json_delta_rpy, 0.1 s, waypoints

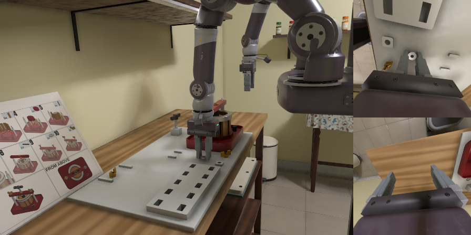R 323 -433 1029, 0 0 -100, 0 100 0, 94. L 369 131 880, 1 0 -100, 100 0 1, 22. Base. Camera 80 936 1222, 42 -88 -24, -91 -42 -5

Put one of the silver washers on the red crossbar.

{"right": {"position": {"x": -0.4, "y": 0.3, "z": 0.3}, "rotation": {"roll": 0.0, "pitch": -0.1, "yaw": 0.0}}, "left": {"position": {"x": 2.3, "y": -13.2, "z": 52.1}, "rotation": {"roll": -0.3, "pitch": -0.1, "yaw": 0.1}, "grip": 0.00}, "base": {"forward": -0.1, "left": -0.4, "turn_left": -0.1}}
